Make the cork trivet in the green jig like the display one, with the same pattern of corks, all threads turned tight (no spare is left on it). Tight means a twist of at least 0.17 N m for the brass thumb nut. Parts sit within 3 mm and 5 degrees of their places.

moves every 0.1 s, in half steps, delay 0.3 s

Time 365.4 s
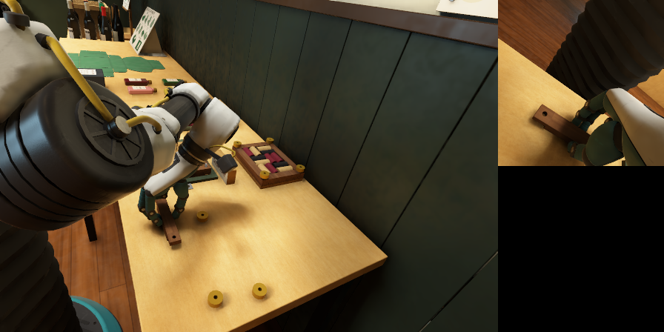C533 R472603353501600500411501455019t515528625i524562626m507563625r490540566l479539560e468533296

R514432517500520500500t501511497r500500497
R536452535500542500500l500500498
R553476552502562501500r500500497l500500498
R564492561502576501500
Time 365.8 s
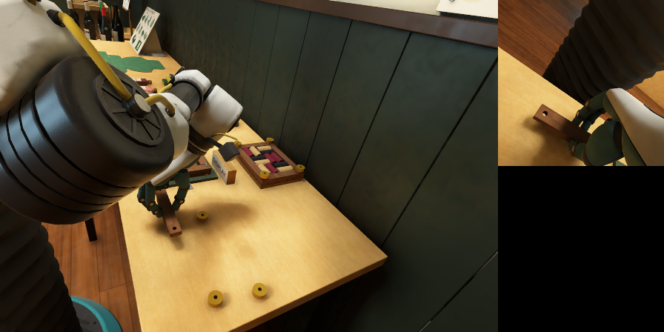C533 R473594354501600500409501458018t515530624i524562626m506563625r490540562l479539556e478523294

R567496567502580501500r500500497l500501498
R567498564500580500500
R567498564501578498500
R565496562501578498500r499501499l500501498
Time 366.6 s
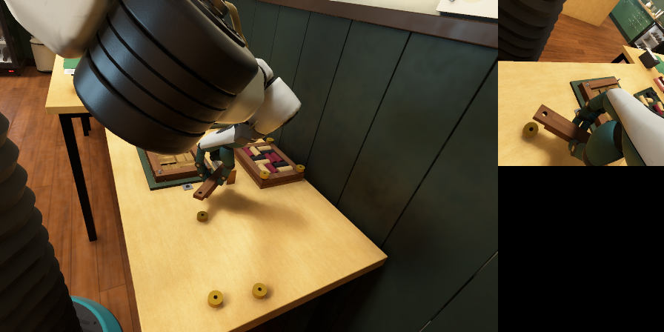C533 R497590376500600499414501551018t515530624i524562626m506563625r490540557l479541552e487513300

R513500516501520498500
hold
R496498499
hold
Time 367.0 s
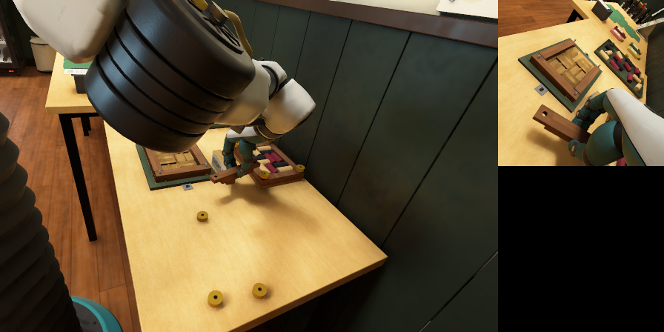C533 R507589385500600500440500580018t515530624i524562626m506563625r490542556l478542551e486515302

B501502499
B505508498
B510517495
B516526492
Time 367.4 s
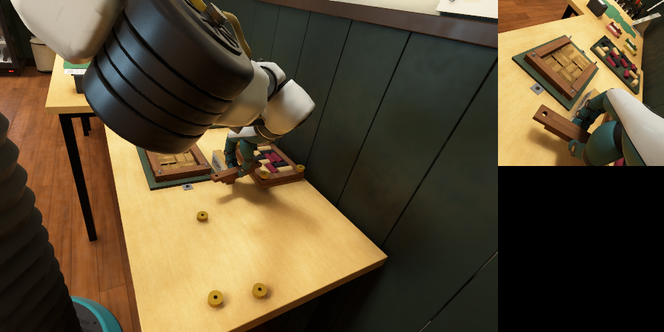C533 R507590385500600500440500580018t515530624i524562626m506563625r490542556l478542551e486515302

B521534490
B525542488
B528548486
B532552485
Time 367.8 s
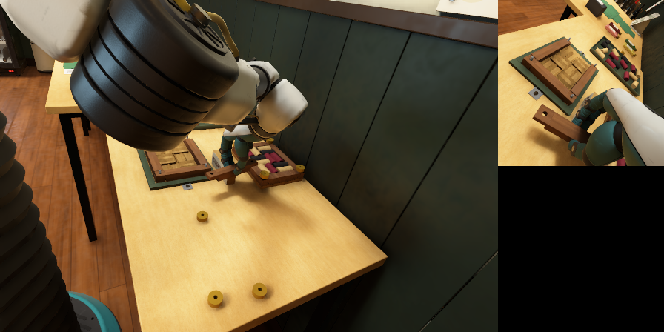C533 R501590389500600500442500581018t515530624i524562626m506563625r490542556l478542551e477515308

B534556483
B535558483
B536559482
B535557483
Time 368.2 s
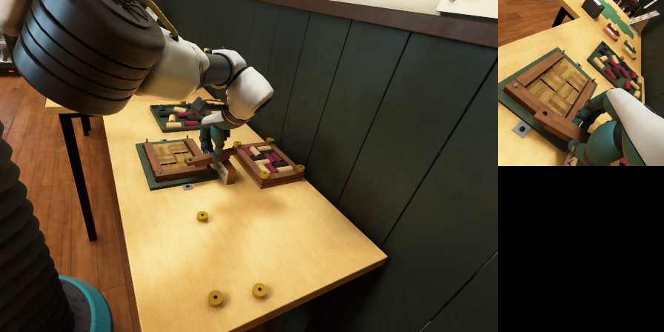C533 R488589399501600500444500583018t515530624i524562626m506563625r490542556l478542551e463515317

B534556483
B532553485
B529547486
B525540488
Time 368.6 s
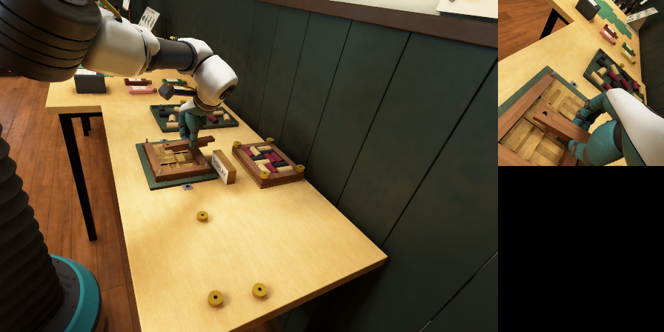C533 R471590414501600500449500586018t515530624i524562626m506563625r490542556l478542551e442515333

B520533490
B515526492
B510517495
B504508498
